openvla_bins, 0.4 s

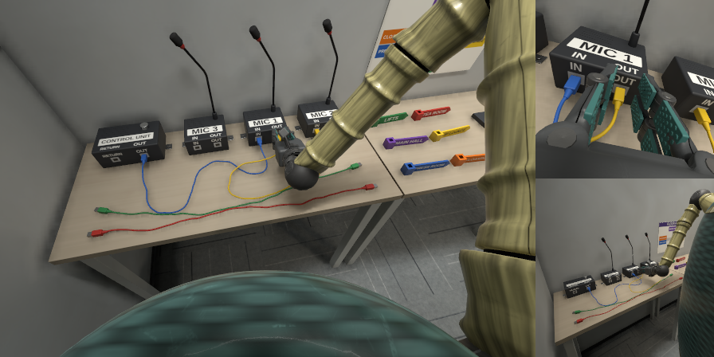R 44 -139 821, -18 -55 82, 98 -15 12, 30. Base. Camera 634, 0 -61 -79

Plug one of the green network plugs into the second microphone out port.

159 132 105 117 155 164 114 128 128 128
